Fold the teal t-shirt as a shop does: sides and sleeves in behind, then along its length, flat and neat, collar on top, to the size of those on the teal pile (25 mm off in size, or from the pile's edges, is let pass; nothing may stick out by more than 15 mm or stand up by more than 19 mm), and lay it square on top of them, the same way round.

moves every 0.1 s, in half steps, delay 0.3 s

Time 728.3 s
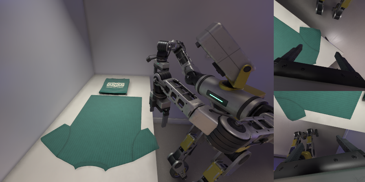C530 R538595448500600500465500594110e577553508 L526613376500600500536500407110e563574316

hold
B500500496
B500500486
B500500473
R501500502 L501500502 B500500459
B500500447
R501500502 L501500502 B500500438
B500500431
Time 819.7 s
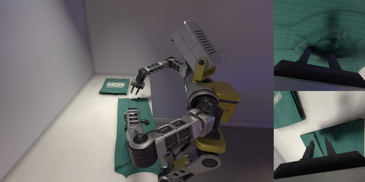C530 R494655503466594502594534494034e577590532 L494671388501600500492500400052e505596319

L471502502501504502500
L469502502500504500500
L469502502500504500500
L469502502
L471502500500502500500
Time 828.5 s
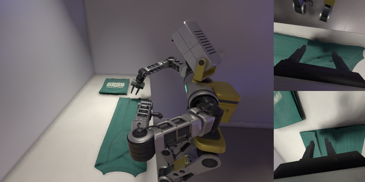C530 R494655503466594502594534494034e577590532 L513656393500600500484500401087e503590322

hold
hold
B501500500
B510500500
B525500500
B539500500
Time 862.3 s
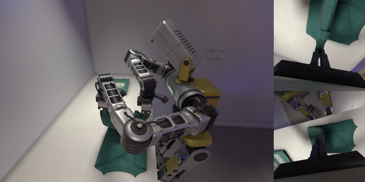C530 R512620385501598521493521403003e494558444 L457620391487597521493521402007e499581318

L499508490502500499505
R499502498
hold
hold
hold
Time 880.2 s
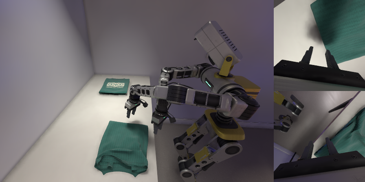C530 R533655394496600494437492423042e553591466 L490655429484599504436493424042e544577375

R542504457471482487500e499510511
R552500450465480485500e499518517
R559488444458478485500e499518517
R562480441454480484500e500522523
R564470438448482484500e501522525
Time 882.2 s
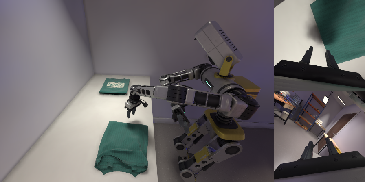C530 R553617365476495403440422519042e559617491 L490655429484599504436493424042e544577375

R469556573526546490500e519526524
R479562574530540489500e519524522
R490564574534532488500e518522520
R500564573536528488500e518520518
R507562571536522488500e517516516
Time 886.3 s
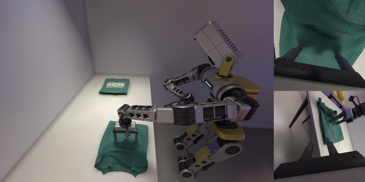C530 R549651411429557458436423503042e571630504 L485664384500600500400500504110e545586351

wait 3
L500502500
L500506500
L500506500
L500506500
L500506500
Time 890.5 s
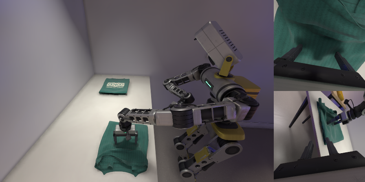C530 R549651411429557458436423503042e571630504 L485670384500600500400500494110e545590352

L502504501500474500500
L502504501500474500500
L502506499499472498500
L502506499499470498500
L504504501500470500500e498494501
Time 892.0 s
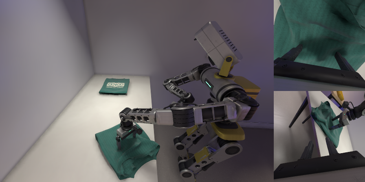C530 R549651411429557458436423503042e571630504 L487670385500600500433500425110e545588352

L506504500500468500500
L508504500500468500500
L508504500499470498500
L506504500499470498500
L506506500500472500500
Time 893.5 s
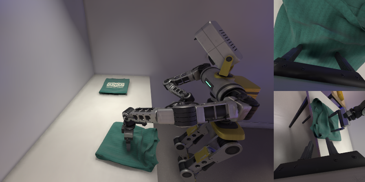C530 R549651411429557458436423503042e571630504 L491670386500600500495500400110e546585349

hold
L501504498500498500500
hold
hold
hold
hold
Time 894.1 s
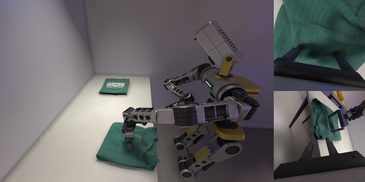C530 R549651411429557458436423503042e571630504 L491670386500600500498500400110e546585349

L504506499498496501500
L508506498498494499500
L510504499499492498500
L515504500499492498500
L518504499500492500500
L518506499500490500500e505504482
L521506500499490498500e504508484
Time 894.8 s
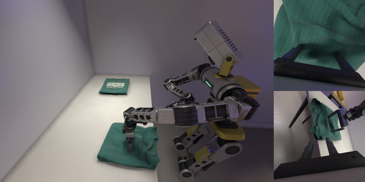C530 R549651411429557458436423503042e571630504 L492670386500600500502500400110e546584348

L521506500499490498500e506504484
L521504500499490498500e504502486
L521504500499492498500e504496491
L518506499e504498491
L516506500e501498496
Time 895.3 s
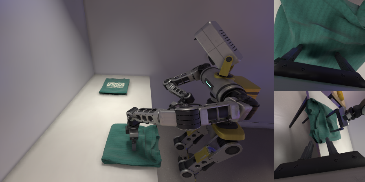C530 R549651411430557458436423503042e571630504 L497670386500600500510500401110e547584344

L515504500e501500496
L512502499
L508492498
L504480499
L502464499500502500500
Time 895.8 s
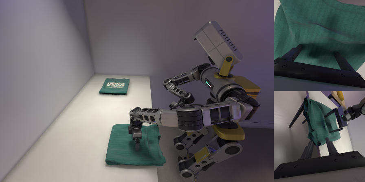C530 R549651411429557458436423503042e571630504 L501670386500600500513500401110e548583342

L502452499
L502448501500502500500
L500450500500502500500
L500458500e505476496
L502470499499502498500e504478501
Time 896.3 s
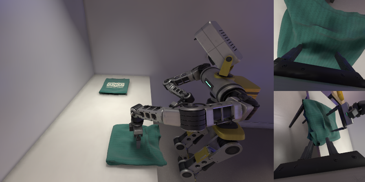C530 R549651411430557458436423503042e571630504 L502662386500600500512500401110e549578339

L500484500
L500494500
hold
hold
B499500500
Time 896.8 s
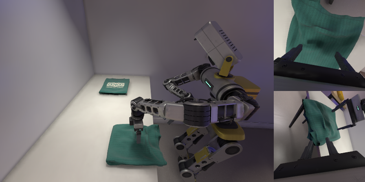C530 R549651411430557458436423503042e571630504 L502653386501600500510500401110e550574339

B490500500
B476500500
B463500500
B461500500
B471500500
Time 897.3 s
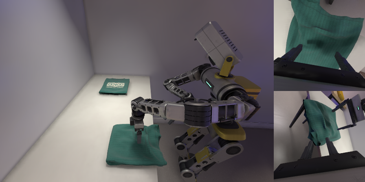C530 R555652411430557458436423503042e575630504 L508653386501600500510500401110e555574339

B487500500
hold
hold
hold
hold
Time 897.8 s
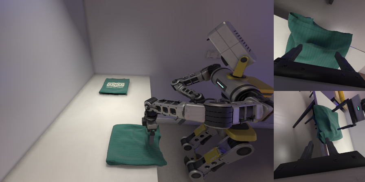C530 R566651410429557458436423503042e587630503 L519653385501600500510500401110e567574338

hold
R500500500500500500503
R498500501 L503498495498504501500
R498502499 L506498490494508502500
R496502499 L508498485492510502500
R496502499500500500503 L510498485490512503496
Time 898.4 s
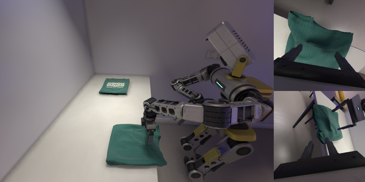C530 R565651410430557458436423503045e587630503 L518653385501600499509499400110e567574338

R494502500 L512498482488514503500
R494502500 L512498482488516503500
R494502500 L513498480488516503500
R494504500500500500504 L515496479487518504496
R494504500 L517496479485520504500
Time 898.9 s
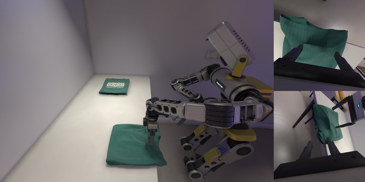C530 R564652410430557458436423503048e587630503 L521653381498600491499491400106e568572336

R494504500501500502500 L516498477483520505500e507494490
R491502498 L518498476483522505500e508502483
R491504498500500500504 L518498476483524505496e507506481
R491504498 L518500476481524507500e506504486
R491504498 L519500478481524505500e508500485
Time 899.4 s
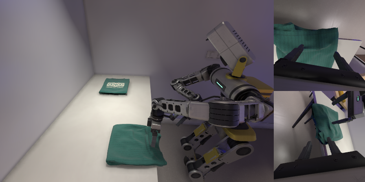C530 R562653410429557458437423503052e587630503 L525652375491597479482477404102e570570333

R491502498501500502500 L521500478481526505500e507500488
R491504498501500502504 L521500478479528506496e506506486
R489506499 L521502479479528506500
R489506499 L520502482479526506500e504508491
R489504499 L520502482479526506500e504514486
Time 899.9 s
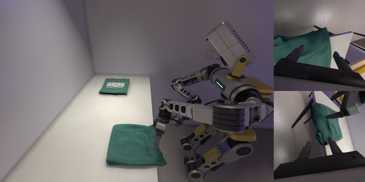C530 R560654409429556458437422503060e587629503 L530652369478591466462460417094e572571329

R489504499498500501504 L520504484481528505497e504520486
R489504499 L521506486481528505500e502514493
R491504498501500502500 L521504486479526508500e501514496
R492504500 L520506488479526508500e500514494
R491504498500500500504 L520506490481526505496e499520498
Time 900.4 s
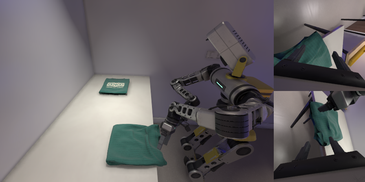C530 R557655409429556458437422503064e587629503 L536652364463582457446443438091e573574326

R491504498 L519506493481524505500
R491504498 L519508493481522505500
R491504498 L517508493483522505500e498516499
R492502500501500502503 L517508495485522504496e502526491
R494502500 L515508496485520504500
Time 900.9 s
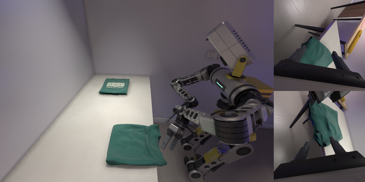C530 R554656408428556458438422503068e587629503 L541654361447571453438430464087e573577326

R494504500 L514506498485518504500
R494504500 L513506501487518504500
R495502497500500500504 L513508501488516503496e498518499
R495502497 L512506499488514503500e501526496
R496502499 L510506499490512503500e499518498
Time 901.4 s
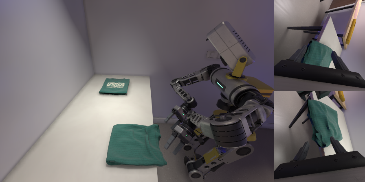C530 R552657408428555458438421503071e586629503 L545656360435561455437424488083e572582326

R496502501 L508506500492512502500e502518499
R496502501 L506504500495510504500e503518497
hold
R500500500500500500503 L502500499498502501497
L500500500498500501497
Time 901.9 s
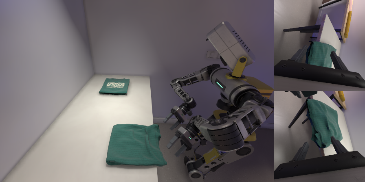C530 R551658408428555458438421503075e586629503 L548658360428555458438421502079e572587325

L501500502500500500500
hold
hold
hold
R501506504499500504516 L500506500501500502517
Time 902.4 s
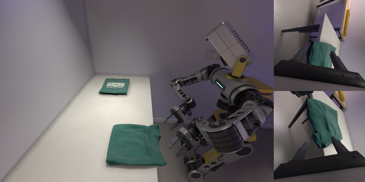C530 R551658408428555458438421503078e586629503 L548658360428555458439421503076e572587325

R502510508500500506530e507506504 L502512501500500506532e501524502
R503514510500500508500 L503514503500500508500
R501516510500500508500 L501516504500500508500
R501520512501500510500 L501518504501500510500
R499520513501500512500 L502520506501500512500e497536511
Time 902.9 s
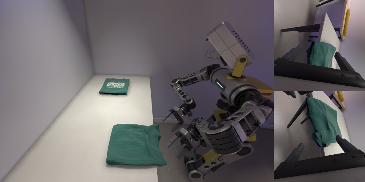C530 R551659409426552458442419503108e588630504 L549660361426552458441419503108e572591326

R497522511501500512500 L497522505499500513500e502544508
R495522512499500513500 L495524505500500515500e502544508
R493522510500500515500 L493522504500500515500e503540510
R491524511500500516500 L491522505500500515500e504538507
R486524508500500516500 L487522504500500516500e508540506
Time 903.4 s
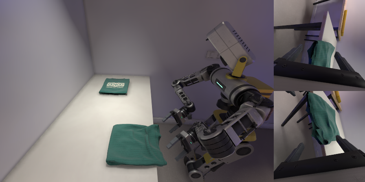C530 R551666413420543458452412503108e592633507 L548666362420543458452412502108e571601329

R483524507500500516500 L484524502503500518500e512542505
R478522504501500518500 L480524502503500518500e515540500
R475520501500500516500 L475520501500500516500e515536496
R471512494501500510500 L469512494e517522487
R465504487 L467504486e518506476
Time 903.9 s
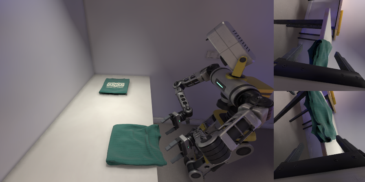C530 R546672414414530459467406502108e595637507 L544672363414530458466406501108e573612330

R462498484 L466500483e519500472
R467500484 L468500484e520502474
R469500486 L469500486e518502476
R470498488 L471500485e517504481
R474498489 L475500486e515504485
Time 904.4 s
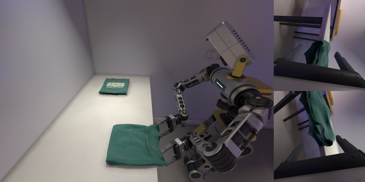C530 R537673411413527459469405502108e593637503 L535673359414528458469405501108e578615325

R478500489 L478500489e511502489
R481500491 L481500491
R483500492 L486500494
R491500496 L491500496
hold
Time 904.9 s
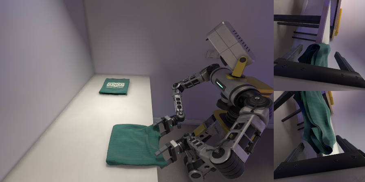C530 R531673408413527459469405502108e590636499 L529673356414528458469405501108e582615321

hold
hold
R501496502500500500491 L502494501501502502491
R502490501500500500478 L504490501501502502478
R504486501 L504486501
R504486501500500500489 L504486499500500500489
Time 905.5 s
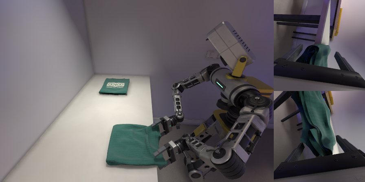C530 R530672408413527459469405502098e590635498 L528672356413528459469405501099e582615321

R502488501 L504486499
R502488499500500500489 L504488499500500500489
R504490499 L502490501
R504492499500500500491 L502492501500500500491
R502492499 L504492499
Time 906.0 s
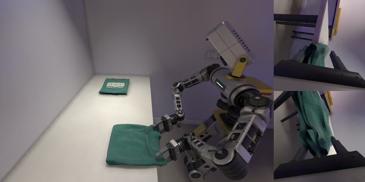C530 R531669408413527459469405502064e589634499 L529669356413528459469405501064e582613319

R502492499500500500492 L504492499498500501492
R502494499 L502494499
R502496499500500500493 L502496499500500500493
R502496499 L502496499
R502496499 L502496499
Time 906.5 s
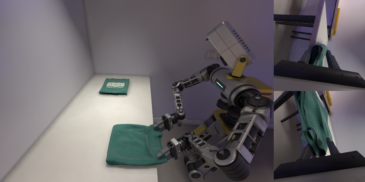C530 R532667408413527459469405502047e589634500 L530667356413527459469405502047e583612318

hold
hold
R500498500500500500495 L500500500500500500495
R502498499
hold
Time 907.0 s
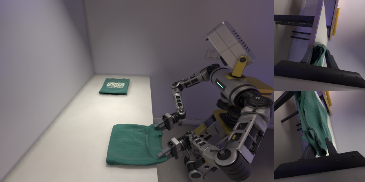C530 R532666408413527459469405502040e589634500 L530666356413527459469405502040e583612318

L502498499
hold
L500500500
hold
hold
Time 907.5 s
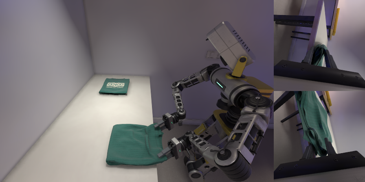C530 R532666408413527459469405502035e589634500 L530666356413527459469405502035e583612318

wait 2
R498500501500500500493 L500500500500500500493
R496502501 L500502500
R496502501500500500493 L500504500500498500493
R496502501
R496502501500500500493 L500502500500500500493
R496502501 L500502500
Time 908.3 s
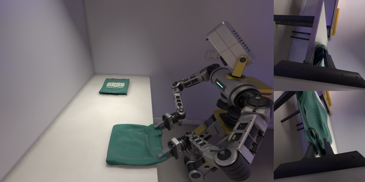C530 R532666408413527459469405502021e589634500 L530667356413527458469405501022e583612318

R498502499500500500495 L500504500500500500494
R498502499
L500500500500500500497
hold
R500500500500500500497 L500500500500500500497
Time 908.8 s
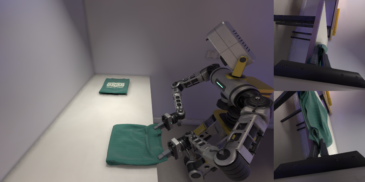C530 R531667408413527459469405502009e589634500 L530667356413527459469405502010e583613318

R498500501500500500504
R498500501500500500504
hold
hold
hold
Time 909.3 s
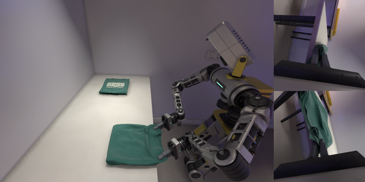C530 R531667408413528459469405502007e589634500 L530667356413527459469405502007e583613318

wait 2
R500498500501500496500 L500498500501500496500
R500494500502500491500 L500494500501500489500
R498492501501500487500 L498490501501500487500
R498490501500500485500 L498488501500500485500
R498488501500500485500 L498488499500500484500
R498486501501500483500e480472503 L498486499500500484500
R498484499501500481500e478468504 L496484501499500482500e498474492
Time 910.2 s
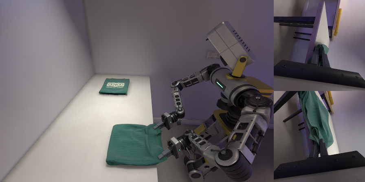C530 R530666408415534459462407501007e587631500 L530666356415534459463407501007e583610317

R496482499500500479500 L496482501500500479500e498472492
R496480501500500479500 L496478501500500479500e500472492
R494476502500500477500 L496476501500500477500e500472492
R492474500499500475500 L494474500500500477500e500470492
R492470500499500475500 L491472498499500475500
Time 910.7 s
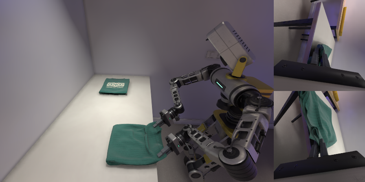C530 R530661408422548459447415501007e582623501 L529661356422548459447415501007e583603314

R492468500501500475500 L491468498501500475500
R492466500501500475500 L490464501501500475500
R490462501499500475500 L490462501499500475500
R490460501499500475500 L490460501499500475500
R489458499501500475500 L490458501499500475500
